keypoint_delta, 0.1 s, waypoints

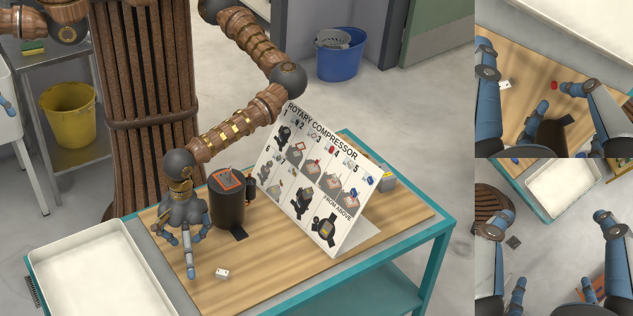R -682 916 1191, 19 96 -21, -80 3 -60, 195, tips 0 -110 179, 109 0 179, 0 109 179, -109 0 179. L -156 1275 1135, 0 100 0, -98 0 -18, 38, tips 0 29 179, 140 0 163, 0 -29 179, -145 0 158. Base. Camera 1359, 0 65 76, 100 1 0

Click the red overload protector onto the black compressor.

R501500501499500499499499499 L500527501504500499495500498t500500500i506500494m500500500r499500499 B500500500
